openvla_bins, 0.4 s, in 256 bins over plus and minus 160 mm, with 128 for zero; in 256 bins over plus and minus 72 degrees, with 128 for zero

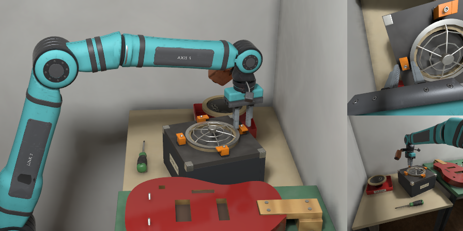R 215 24 1810, 1 88 47, -96 15 -25, 30. Base. Camera 1814, -2 -88 -47

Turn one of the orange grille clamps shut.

128 129 128 128 128 128 70 128 128 128
